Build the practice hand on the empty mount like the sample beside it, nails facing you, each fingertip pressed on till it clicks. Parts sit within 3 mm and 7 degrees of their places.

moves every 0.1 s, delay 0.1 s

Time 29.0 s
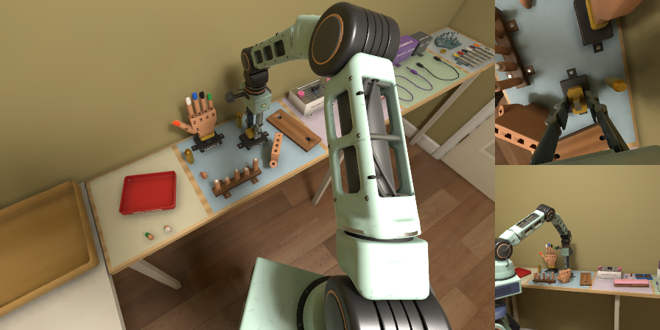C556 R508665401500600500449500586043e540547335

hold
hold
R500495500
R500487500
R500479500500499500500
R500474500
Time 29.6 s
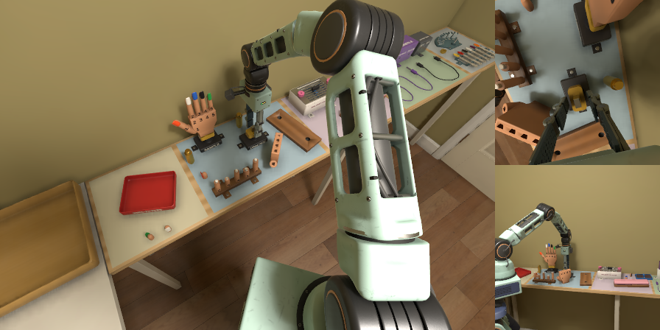C556 R508661401500600500449500586043e540546334

R503472496500494500500
R509474488500485500500
R518478478500474500500
R526483468500465500500
R530488463500462500500
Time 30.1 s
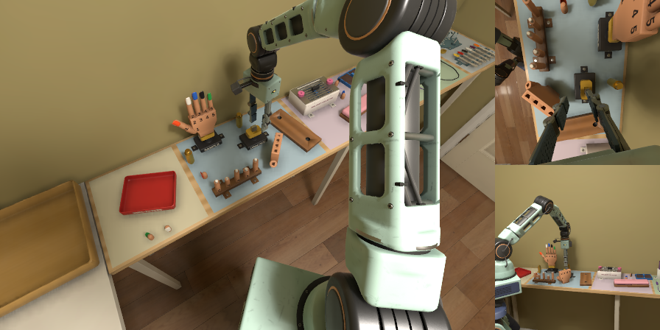C556 R514648394500600500426500567043e546535328

R530489464500464500500
R524492471499473500500
R517497480499484500500
R509505489499492500500
R503513495
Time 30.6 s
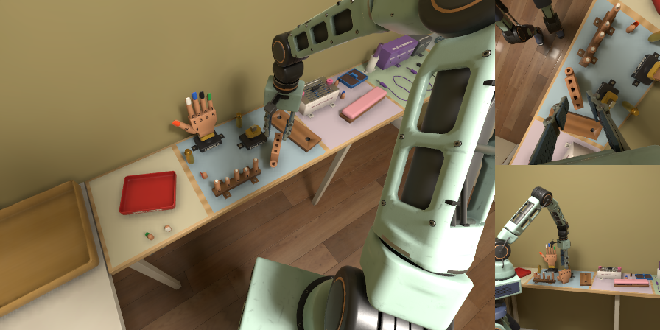C556 R527644379500600501403500524043e559523316

R500513499
R500507500
hold
R500500500
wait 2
R501511501
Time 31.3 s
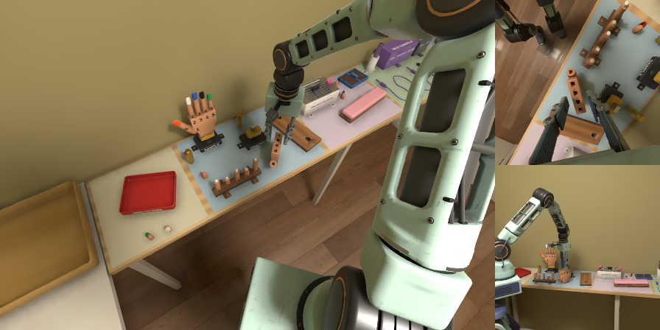C556 R527648378500600500403500523043e560524317

R502522501
R502530501
R501530500
R500525500
R500515500
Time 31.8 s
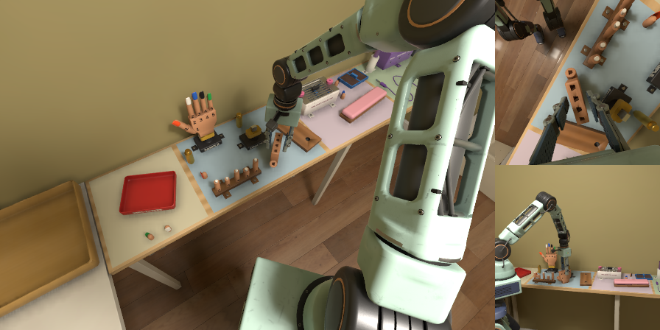C556 R528660379500600500403500523043e560530323

R500507500
hold
hold
hold
R500499500500500500460
R500499500500500500460
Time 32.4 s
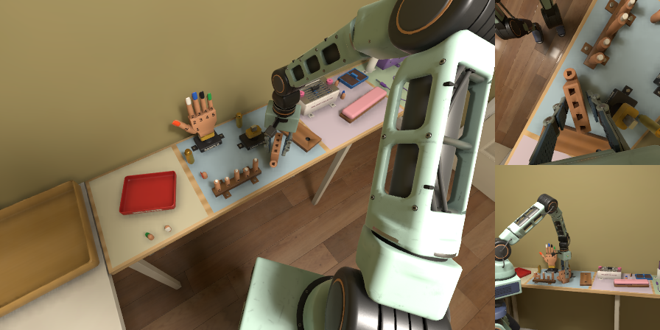C556 R528664379500600500403500522043e559533324

R500500500500500500460
hold
hold
hold
R500495501
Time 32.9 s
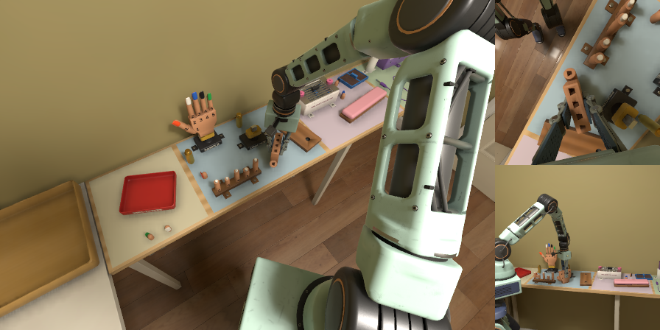C556 R528664379500600500403500522026e559533324

R499485501
R494475505500509500500
R487470510500524500500
R481468516500537499500
R478466518499545499500
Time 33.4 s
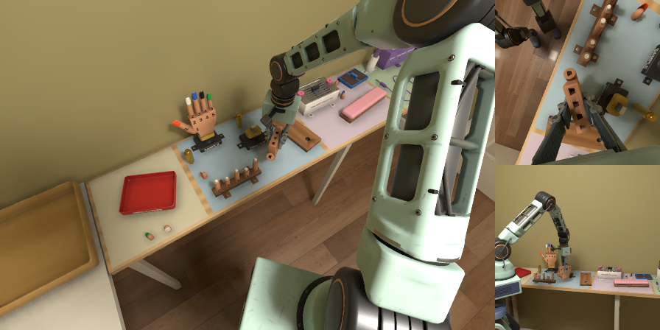C556 R525655381500600500408500539025e557528321

R480469516500542500500
R485477512500529500500
R490485508500516500500
R496494503500506500500
hold
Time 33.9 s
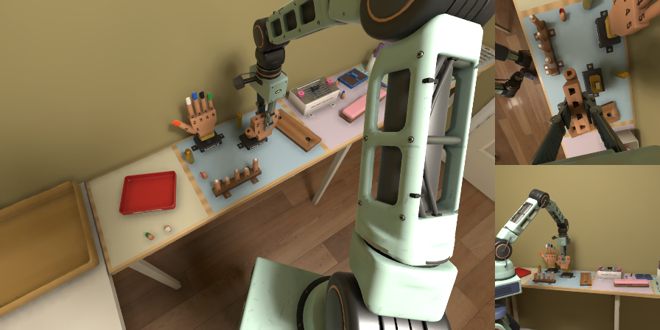C556 R516641388501600500447501585025e546525320

hold
hold
hold
R495500509
R489501519
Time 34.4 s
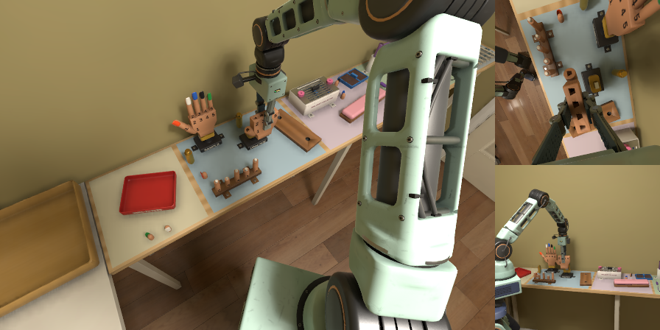C556 R516641389501600500448500586025e546525320

R486502526
R485503526501501501500
R489505519
R494508511
R498508504
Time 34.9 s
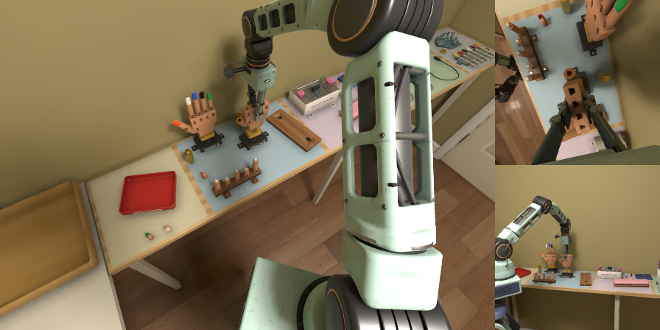C556 R509643401500600500449500586025e542535328

R499507501
R500508500
R501510500
R501511500
R501509500
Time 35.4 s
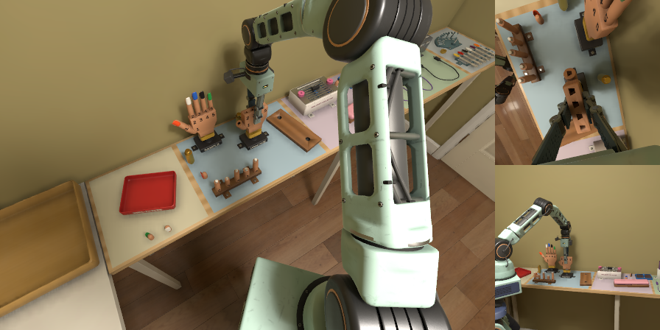C556 R509648401499600501449499586025e542537329

R501505500
R501502500500500499500
hold
hold
R501502500500500500512
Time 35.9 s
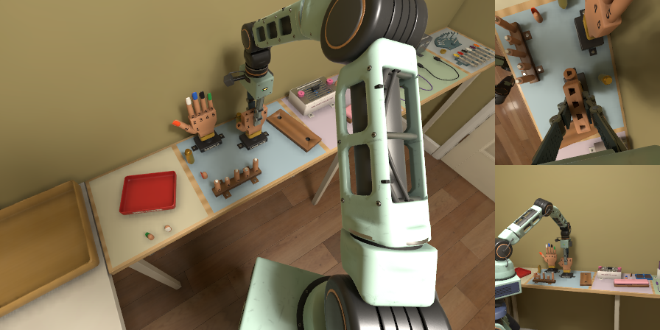C556 R508649401500600501449499586025e541539330

hold
hold
hold
R500494500
R500485500
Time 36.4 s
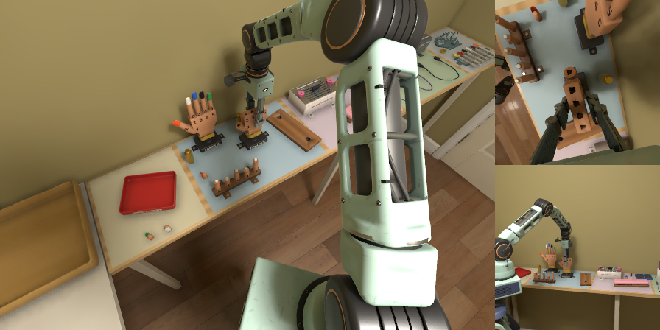C556 R509650401500600501449499586038e541539330

R500477500
R499473500
R498467498
R497458495
R490461487500499499500
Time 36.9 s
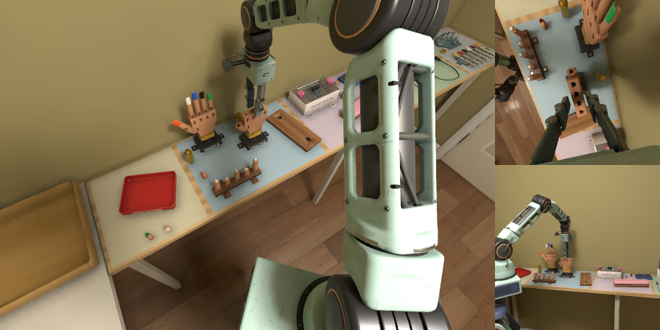C556 R508635401500600501449499586038e542533326

R479474475
R468490464499499500500
R463505458499499500500
R462514456499499500497
R461516455
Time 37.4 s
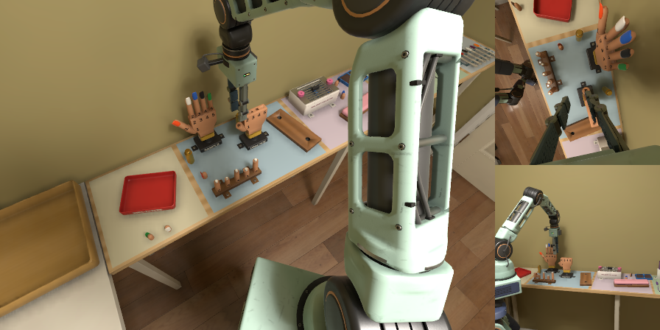C556 R494628384500600501447499585038e538522317

R461516454499499500500
R461516454499498500500
R461516454
R461516454500498500500
R461516454
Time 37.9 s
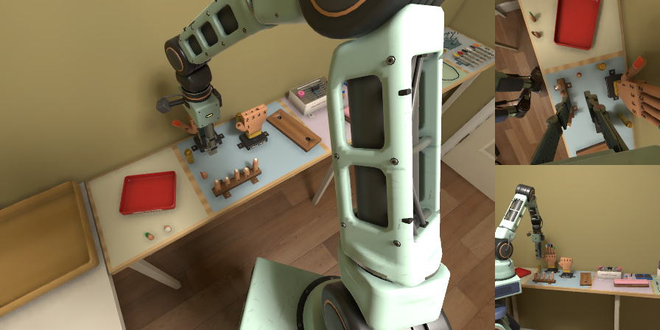C556 R473636359501600501446500584035e528517310

R461516454499499501497
R462516455499499501500
R462516455499498500500
R462515455
R461516454
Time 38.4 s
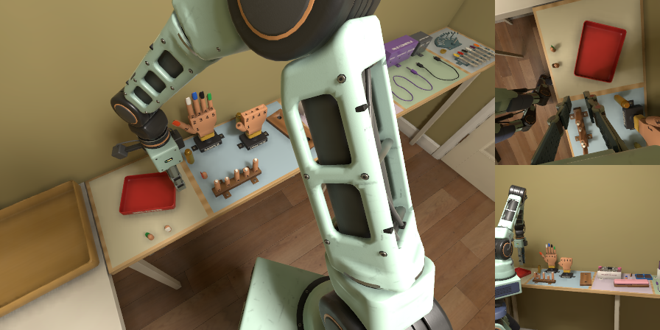C556 R452645334501600500443500582032e514518305

R461516454499499501500
R461516455
R466519460500499500500
R475524470500499500500
R485527481
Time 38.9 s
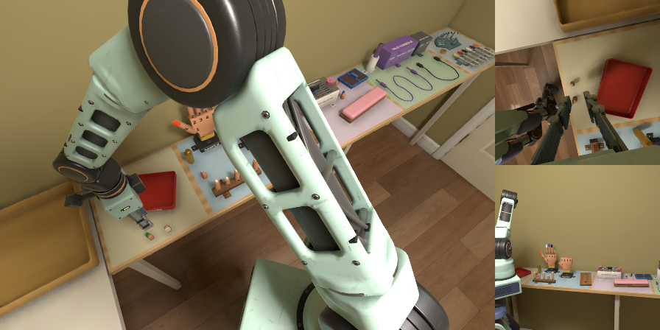C556 R432655310501600500442500581032e497524300

R493526492
R499519499
R500509501
hold
R500499500
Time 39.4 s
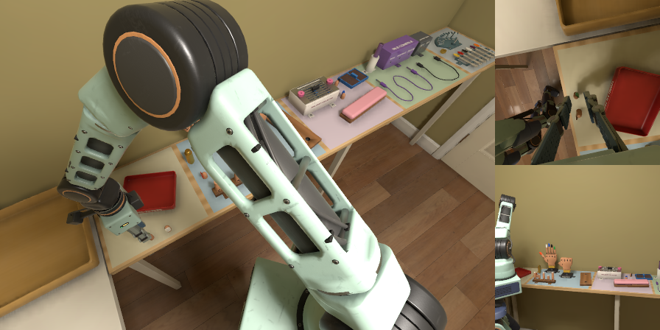C556 R429665307501600500442500581032e489531300

hold
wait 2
R503504499500496500500
R506509499500493500500
R506518499500494500500
R502524500
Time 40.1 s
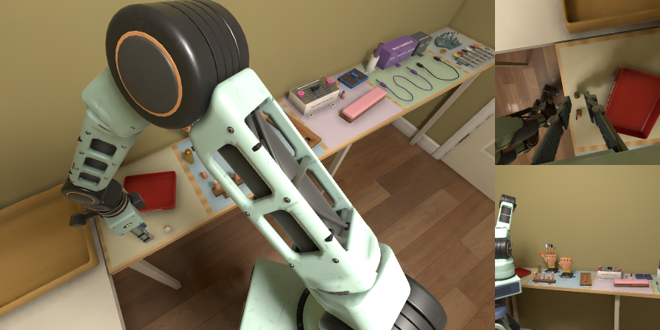C556 R431666307500600500437500578032e489531301

R500521500
R500513500
R500506501
R500502500
hold
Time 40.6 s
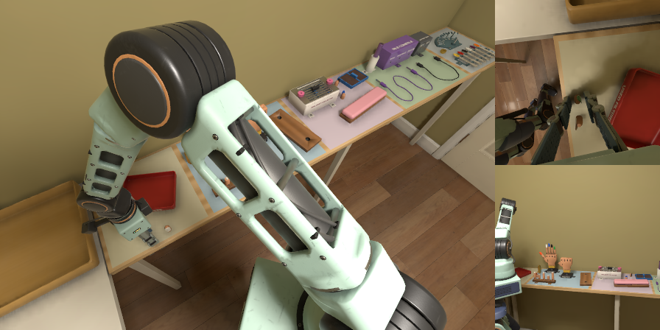C556 R431675307500600500435500576032e486537303

hold
R500500500500500500469
hold
hold
hold
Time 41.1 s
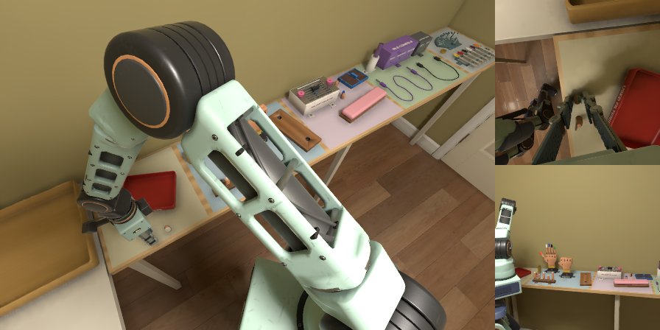C556 R431675307500600500435500576015e486537303

hold
hold
R500498500
R500490500e502492495
R500480500500503500500
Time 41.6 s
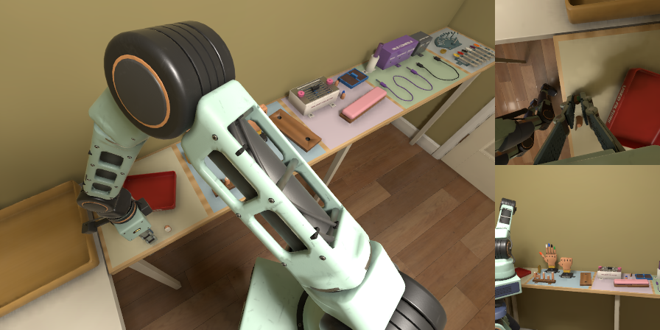C556 R431675307500600500435500576014e486536303

R500469500500517500500
R502463502500532500500
R508461506500542500500
R515465511499547499500
R521475517499550499500
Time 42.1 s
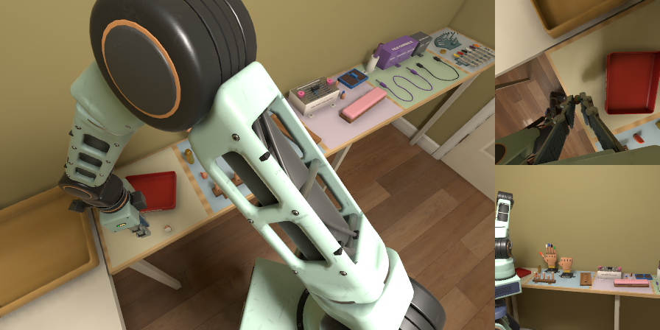C556 R433659308500600501472499596014e492525295

R526486519499551499500
R527495520500550500500
R528500521500550500500
R527502521500550499500
R526502520500549499500
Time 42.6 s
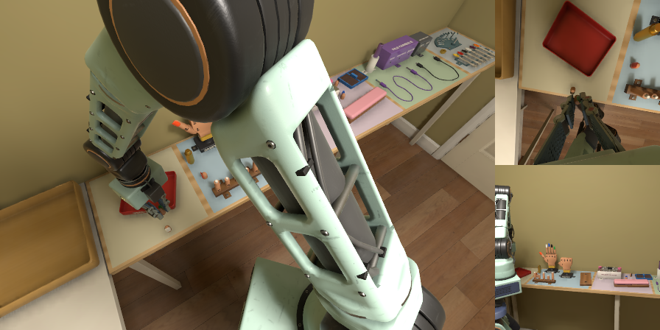C556 R447651318500600500563500578014e499517290

R527502519500550499500
R527502520500550500500
R527502520500550500500
R527502521500550499500
R527502520500550499500
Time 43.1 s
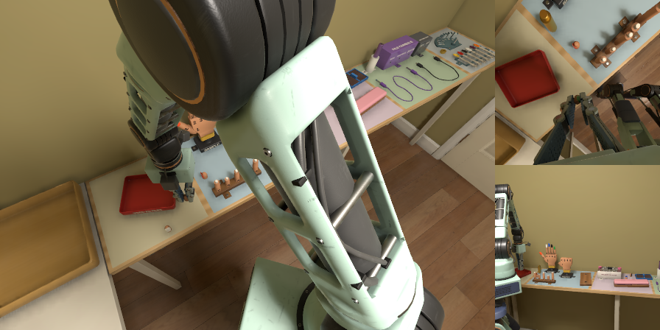C556 R461653329500600500600500494014e500515289

R528502521501550499500
R530502522501550500500
R532502523500550500500
R533502525500548500500
R533502525500544500500
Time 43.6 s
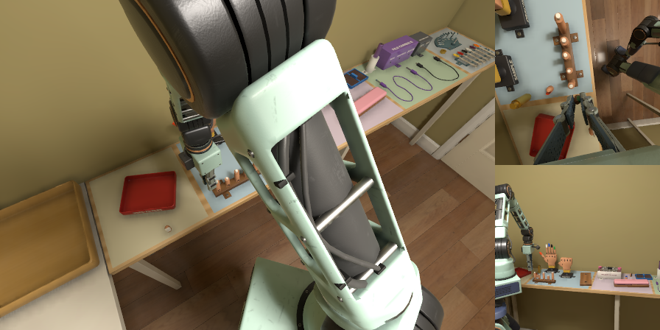C556 R477653341500600500553500415014e500516291

R526502520501532500500
R518501514501521500500
R509501507500510499500
R503500502500503499500
hold
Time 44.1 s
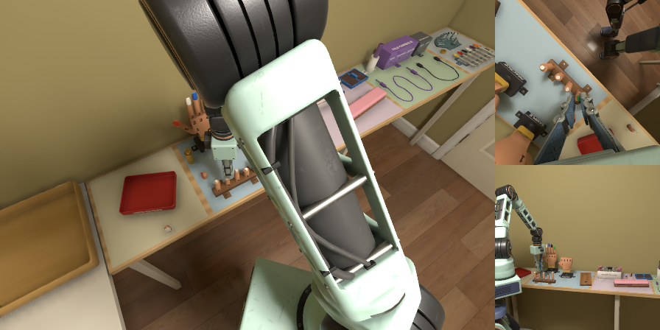C556 R489654350500600500502500400014e500518294

hold
hold
hold
R495508499500499500500
R491516499501497500500
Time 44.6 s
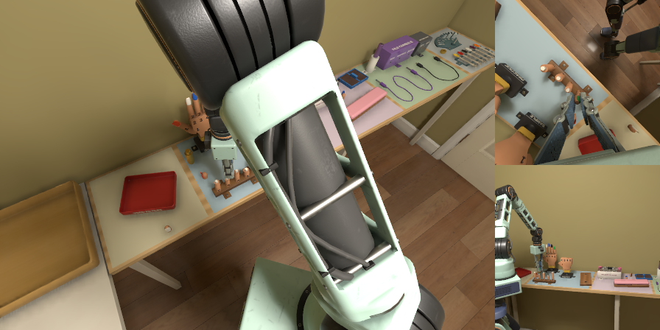C556 R489654350500600500502500400014e500518294

R493516500
R498510499
R500508500
R501509500
R501511499
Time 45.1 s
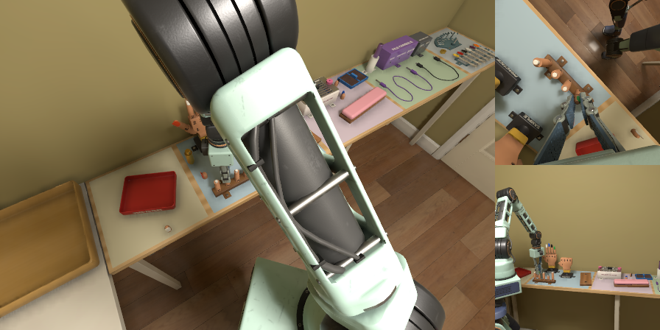C556 R486661350500600501504501400014e497522297

R501512499
R501510499
hold
hold
R501500499
R501489499
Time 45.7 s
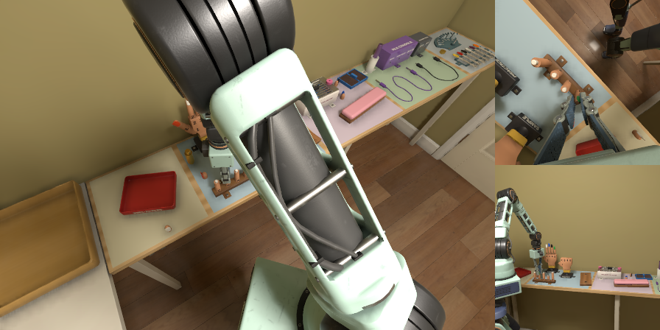C556 R486662350500600502504502400014e497522298

R500472500
R501458502
R506451510
R512450520
R520459532e512494501
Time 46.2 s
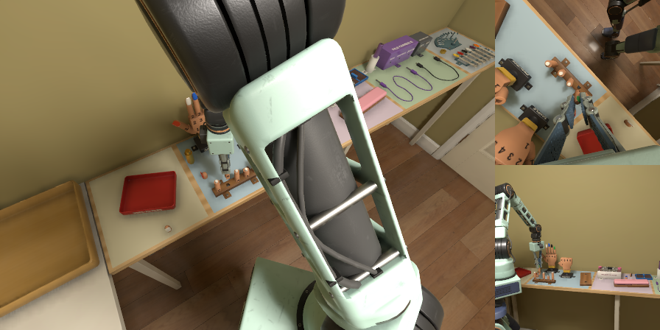C556 R488646352500600502504502400014e502514290

R527470543
R531480548500500500500
R533483550
R532484550
R531484550
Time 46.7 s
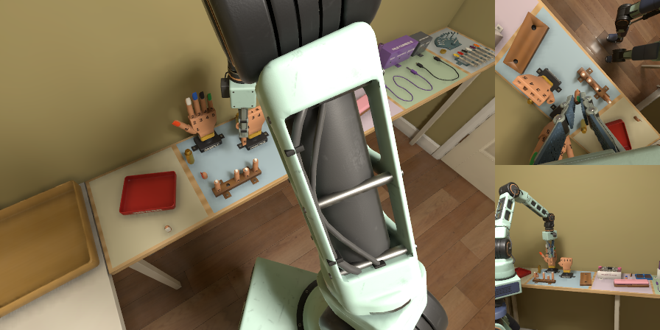C556 R502629374500600501504501400014e508516298

R531484548
R529485545
R523489535502500501500
R515493523
R507496511
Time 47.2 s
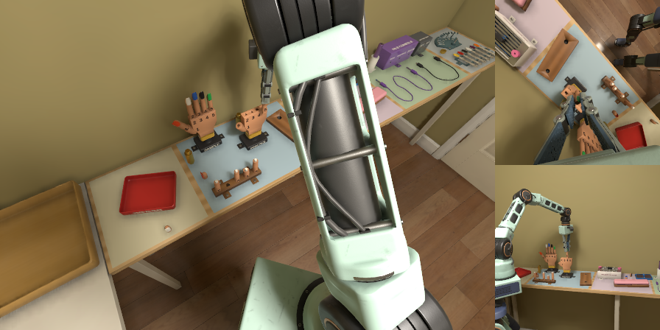C556 R517621398500600501504501400014e515525314

hold
R500500500
hold
hold
hold
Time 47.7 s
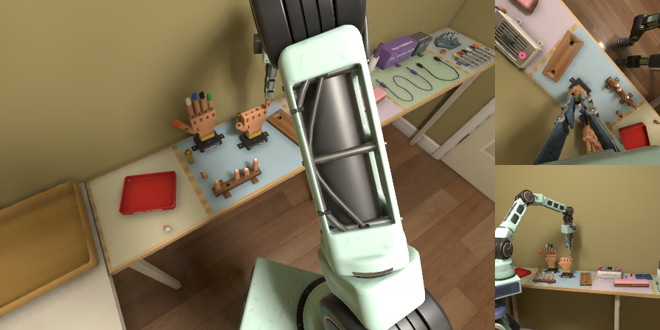C556 R519620401499600502504502400014e516526315

R494502508499500499500
R490504515
R492508513
R497509506
R499508501
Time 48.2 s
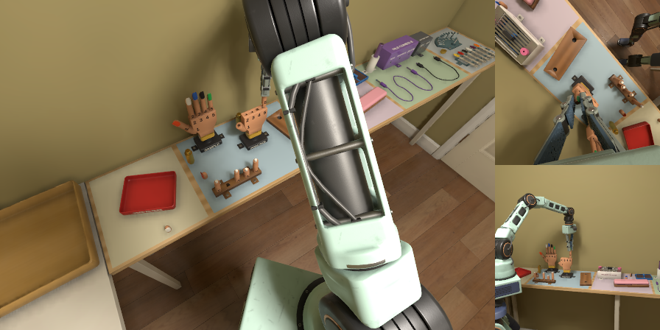C556 R516622405501600501504501400014e515531320

R499508500
R499509500
R500510500
R500506500
hold
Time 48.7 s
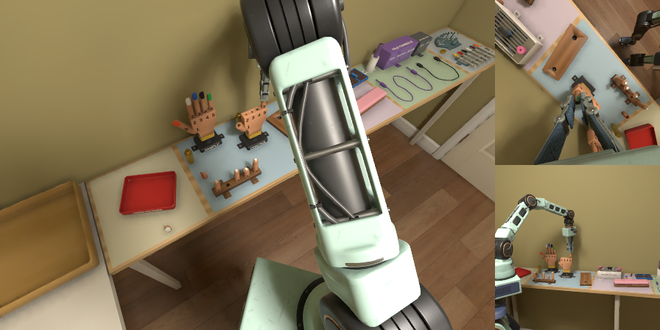C556 R516627406500600502504502400014e515533321

hold
R500502500499500500513
hold
hold
hold
R500494499
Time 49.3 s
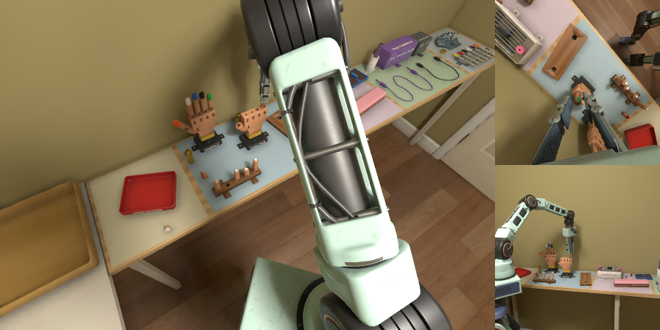C556 R516627406500600501504501400027e515533321

R500486500
R500477500
R500472500
R497474496
R491481489
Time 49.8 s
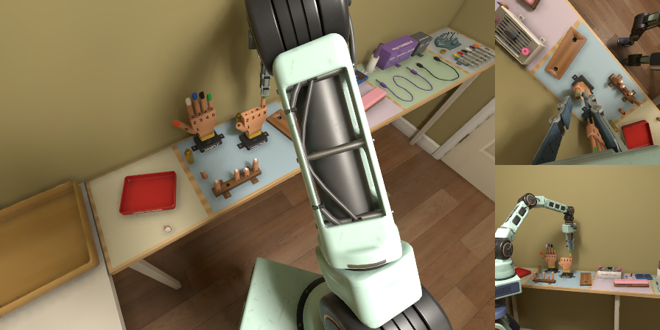C556 R516619406500600501504501400027e516531319

R483493480
R476506471e485484476
R470516464e482484473
R467519459e484484472
R466520457e485486472
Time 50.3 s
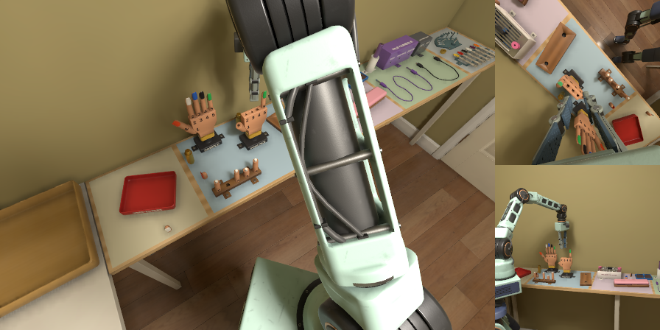C556 R505617393500600501504501400027e511523309

R465520457
R465520457499500500503
R464520457
R464520457
R465520456
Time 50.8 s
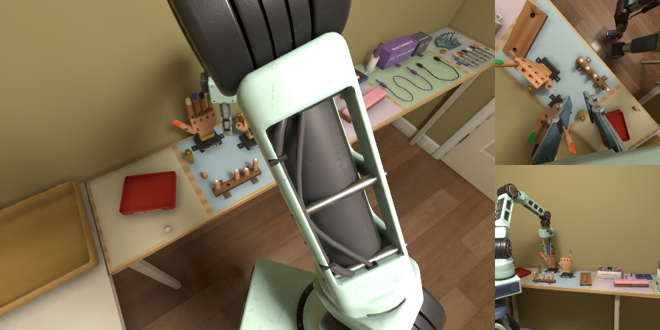C556 R486628369500600501504501400030e503516294

R465520457
R465520457
R464520457
R465520457
R465520457499501501500
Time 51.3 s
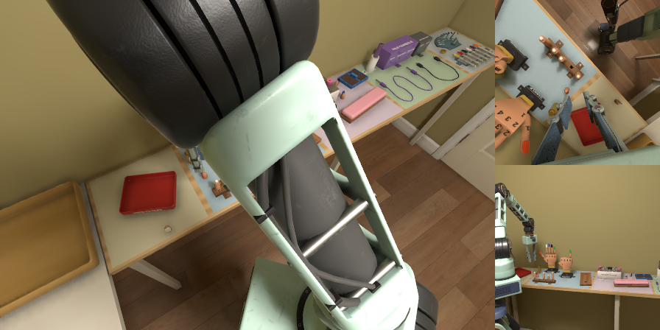C556 R465641343501600501504501400030e494516281

R465520456
R465520456
R465520457
R469523463499500500503
R477527472
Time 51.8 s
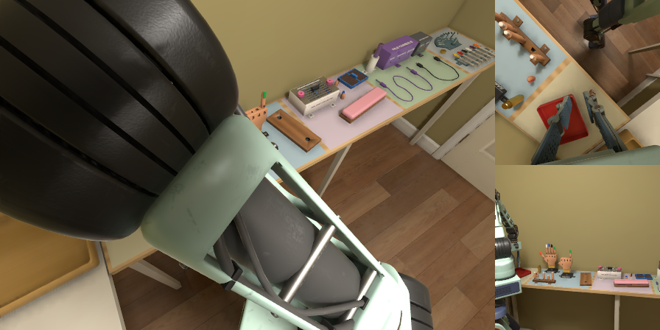C556 R448651322500600500503500400030e486519273

R487529483
R495526493
R499518499
R500508500
hold
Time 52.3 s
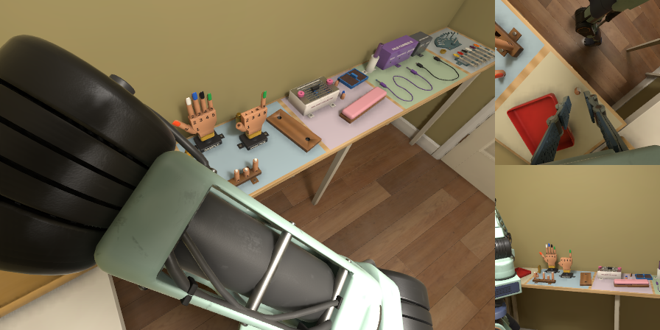C556 R442664313501600500503500400033e478527272

hold
hold
hold
R503505499501499500500
R506512498501498500500
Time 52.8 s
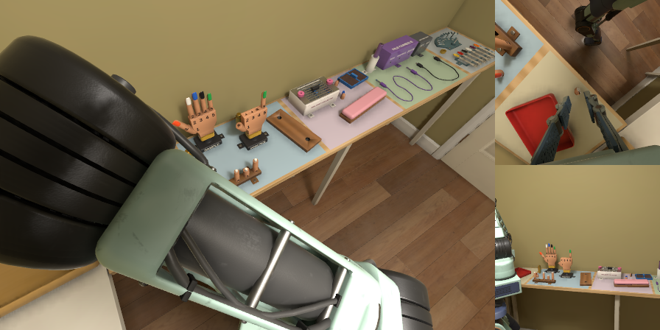C556 R442665313500600500503500400033e478527273

R504519498500498500500
R502523499
R500519501
R500512500
R500506500
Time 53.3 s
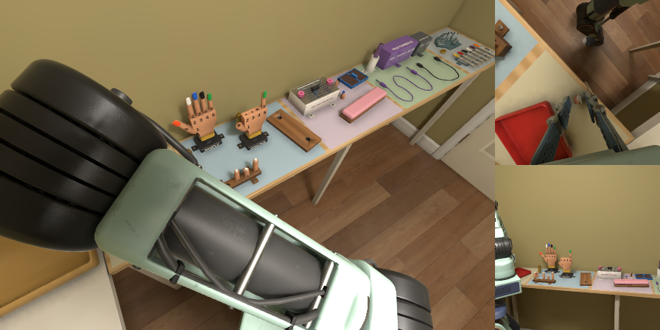C556 R443674313500600500506500400033e475531276

hold
R500500500
hold
R500500500500500500467
hold
hold
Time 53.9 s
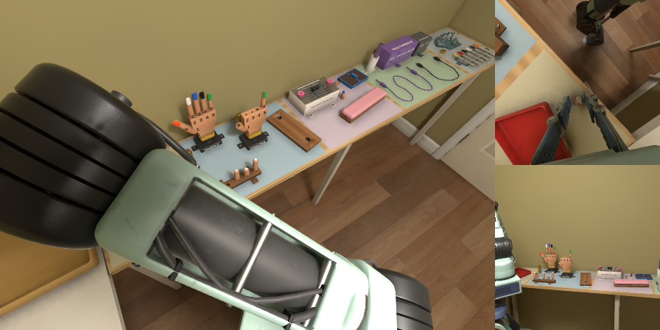C556 R443675313500600500506500400030e474532277

hold
hold
hold
R500498500
R500490500
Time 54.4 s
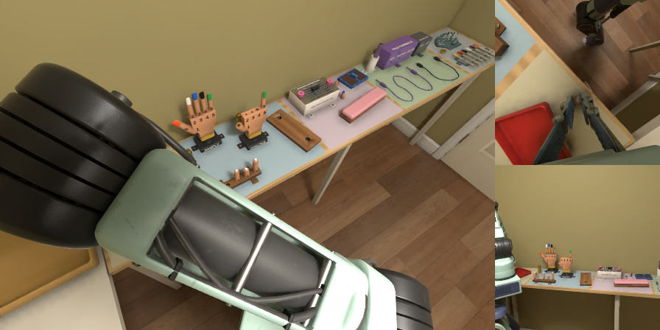C556 R443675313500600500506500400016e474532277

R500480500
R501467501
R503457503
R513457510500501500500
R523463519
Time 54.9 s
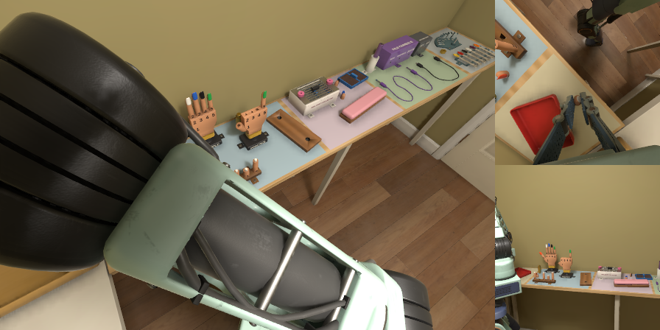C556 R444659314499600500505501400016e481524272

R534479528e519486508
R541493534500501499500e515493516
R544501536500502499500e514497523
R545503537e514499525
R544503536500501500500e513500524
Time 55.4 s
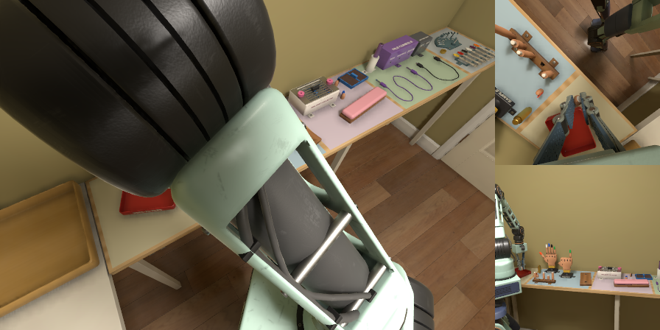C556 R465652331500600500503500400016e492516278

R540503533
R532502525
R521501516
R510501508
hold
